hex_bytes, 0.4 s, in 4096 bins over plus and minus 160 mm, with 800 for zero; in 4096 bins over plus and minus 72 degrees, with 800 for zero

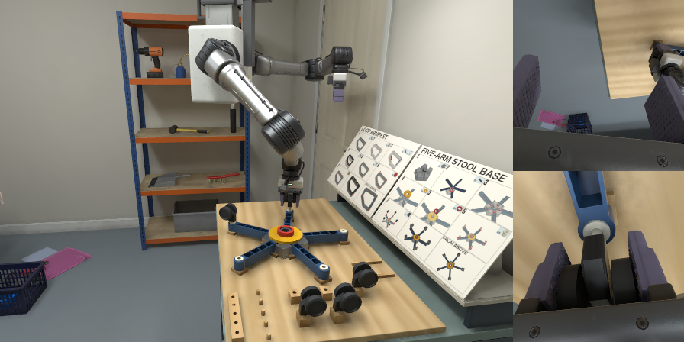R 140 494 1191, 0 100 0, -99 0 17, 49. L 352 94 1403, 0 100 0, -20 0 -98, 94. Base. Camera 1406, 0 29 96, 100 -1 0

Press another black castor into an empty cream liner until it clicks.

7FC808829800800800943800800800800800800000800800800
